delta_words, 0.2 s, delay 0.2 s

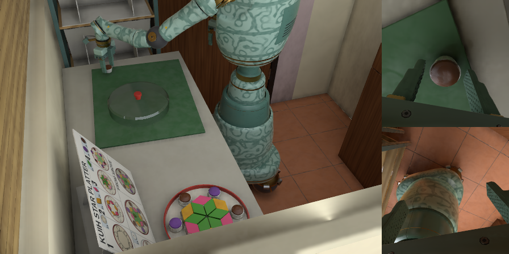R 140 1041 1872, -1 100 -1, 56 1 83, 110. L -395 1000 1527, 0 100 0, 39 0 92, 55. Base. Camera 1034, 0 67 74, 100 0 0

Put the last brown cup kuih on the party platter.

R right 0 L left 1 near 1 tipaway 0 close 20
